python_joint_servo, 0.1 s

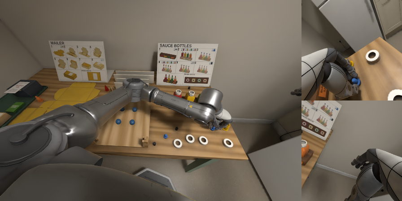R joints 52 105 -42 107 -87 59 -155, 538 -439 247, 0 0 -100, 100 0 0, 104, tips 9 -10 133, 25 112 135, 6 113 135, -11 113 131. L joints 68 15 -74 109 46 -65 39, 482 -217 28, 0 0 -100, -35 94 0, 16, tips 15 -32 134, 25 -62 136, 7 -66 135, -11 -43 71. Torso joints 695. Base. Camera 129 23 531, 62 22 -75, 33 -94 0
right.servo_j([0.904, 1.830, -0.735, 1.876, -1.519, 1.037, -2.709])
right.gripper.move(0.104)
right.move_thumb(0.009, -0.010, 0.133)
right.move_index(0.025, 0.112, 0.135)
right.move_middle(0.006, 0.113, 0.135)
right.move_ring(-0.011, 0.113, 0.131)
left.servo_j([1.183, 0.260, -1.300, 1.903, 0.806, -1.134, 0.673])
left.gripper.move(0.016)
left.move_thumb(0.015, -0.032, 0.134)
left.move_index(0.025, -0.062, 0.136)
left.move_middle(0.007, -0.066, 0.135)
left.move_ring(-0.011, -0.043, 0.071)
torso.move(0.695)
base.move(0.000, 0.000, 0.000)

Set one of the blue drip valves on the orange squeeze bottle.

right.move_middle(0.007, 0.113, 0.135)
left.gripper.move(0.008)
left.move_thumb(0.016, -0.036, 0.134)
left.move_index(0.025, -0.057, 0.135)
left.move_middle(0.007, -0.061, 0.135)
